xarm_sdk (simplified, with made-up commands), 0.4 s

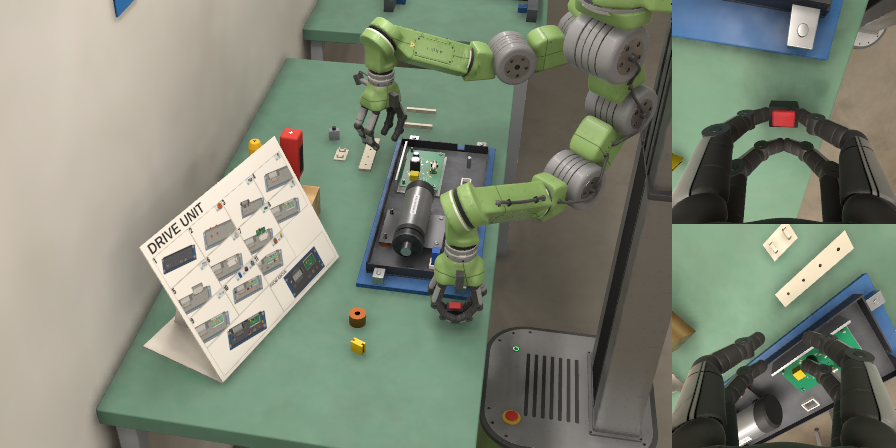R 528 -35 120, 0 0 -100, -63 -78 0, 41, tips 19 -28 147, 18 29 147, -18 29 146, -18 -29 146. L 300 444 38, 0 1 -100, -99 -11 0, 25, tips 18 20 146, 18 -21 146, -18 -5 140, -18 5 140. Base. Camera 247 1752 1246, 17 -78 -61, -98 -20 -2
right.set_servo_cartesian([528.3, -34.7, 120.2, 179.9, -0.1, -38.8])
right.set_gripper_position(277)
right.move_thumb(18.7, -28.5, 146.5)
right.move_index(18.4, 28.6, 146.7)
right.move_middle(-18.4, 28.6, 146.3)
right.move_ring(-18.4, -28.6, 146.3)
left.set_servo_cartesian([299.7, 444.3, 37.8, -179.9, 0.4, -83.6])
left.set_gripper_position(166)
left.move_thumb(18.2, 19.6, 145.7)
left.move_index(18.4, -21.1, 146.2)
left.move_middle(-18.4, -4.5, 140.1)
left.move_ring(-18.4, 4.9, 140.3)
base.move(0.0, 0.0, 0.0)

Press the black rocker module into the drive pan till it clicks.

right.set_servo_cartesian([528.1, -35.0, 120.4, 179.9, -0.1, -38.8])
right.set_gripper_position(276)
right.move_thumb(18.7, -29.1, 146.5)
right.move_index(18.4, 28.3, 146.6)
right.move_middle(-18.4, 27.9, 146.3)
right.move_ring(-18.4, -27.9, 146.4)
left.set_servo_cartesian([338.7, 436.6, 89.8, -179.9, 0.4, -86.5])
left.set_gripper_position(67)
left.move_thumb(18.2, -15.9, 125.9)
left.move_index(18.4, 28.1, 113.2)
left.move_middle(-18.4, 25.0, 119.6)
left.move_ring(-18.4, -25.3, 118.9)
